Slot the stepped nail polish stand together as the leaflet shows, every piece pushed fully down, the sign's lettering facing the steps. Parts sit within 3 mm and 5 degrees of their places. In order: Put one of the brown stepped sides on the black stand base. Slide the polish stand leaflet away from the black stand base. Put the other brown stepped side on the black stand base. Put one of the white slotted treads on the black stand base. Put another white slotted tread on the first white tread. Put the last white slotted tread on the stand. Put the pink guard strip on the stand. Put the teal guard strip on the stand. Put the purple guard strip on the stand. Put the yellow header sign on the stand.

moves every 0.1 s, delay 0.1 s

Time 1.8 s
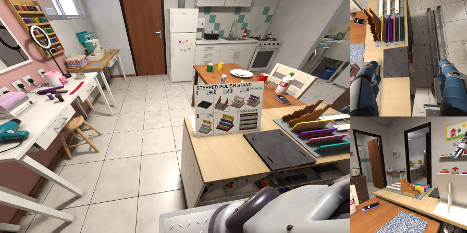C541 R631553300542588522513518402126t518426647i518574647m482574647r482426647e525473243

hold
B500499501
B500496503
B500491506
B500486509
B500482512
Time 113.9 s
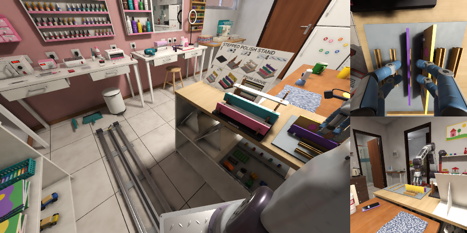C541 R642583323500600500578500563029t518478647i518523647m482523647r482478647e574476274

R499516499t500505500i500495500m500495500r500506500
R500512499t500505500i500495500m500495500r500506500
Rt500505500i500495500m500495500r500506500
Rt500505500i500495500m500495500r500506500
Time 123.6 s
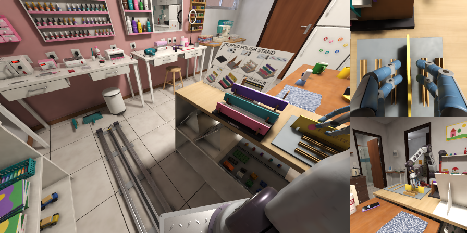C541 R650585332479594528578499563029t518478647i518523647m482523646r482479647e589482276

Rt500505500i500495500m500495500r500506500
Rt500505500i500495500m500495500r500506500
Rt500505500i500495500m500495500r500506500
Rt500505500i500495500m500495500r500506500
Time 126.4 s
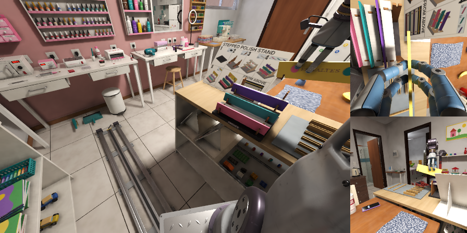C541 R621537367513595527575472561000t518494645i518509646m482509646r482494646e558473273

R469504541501497517500
R469509539500498516500
R476517531500498513500
R483521521500498510500
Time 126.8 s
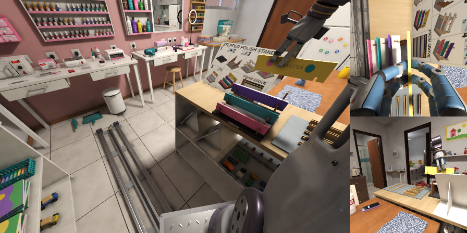C541 R607539384490596528577489563000t518494645i518509646m482509646r482494646e564477285

R491521512500499506500
R496517505500500504500
R499512501
R501510500
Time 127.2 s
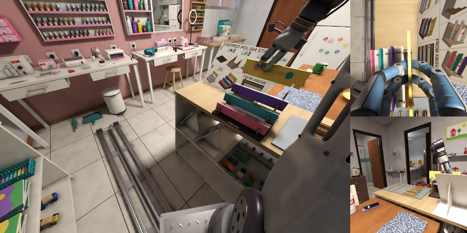C541 R601546390481594527577497564000t518494645i518509646m482509646r482494646e567480291

hold
R500502500
hold
R500500500
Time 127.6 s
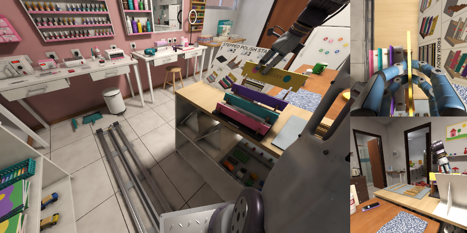C541 R601549390480594527577498564000t518494645i518509646m482509646r482494646e567480292

hold
R500501499m500457466
R500503499
R500505499
R500506500
R500507500
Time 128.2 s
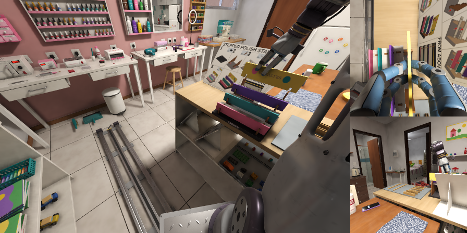C541 R602550390480594528577498564000t518494645i518509646m482509646r482494646e567480292

R500507500
R500508500
R500509500
R500509500
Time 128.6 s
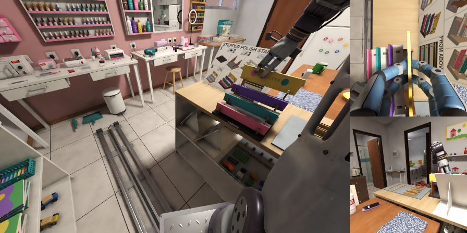C541 R602553390480594528577498564000t518494645i518509646m482509646r482494646e567480292

R500508499
R500507500
R500507500
R500507500
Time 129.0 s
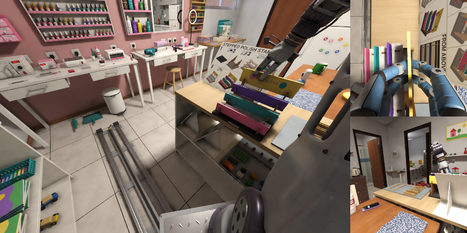C541 R602557390480594527577498564000t518494645i518509646m482509646r482494646e568480292

R500506500
hold
hold
hold
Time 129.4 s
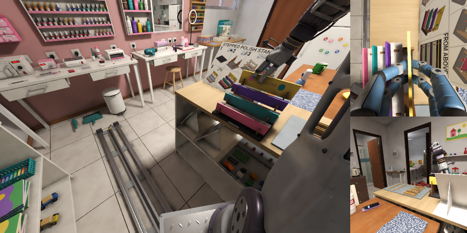C541 R602559390480594527577498564000t518494645i518509646m482509646r482494646e568480293

Rt500515492i500475487m500475486r500525486
R500499499t500499500i500499500m500499500r500501500
Ri500501500m500501500r500499500
R500500500
Rt500500499i500500499m500500499r500500499
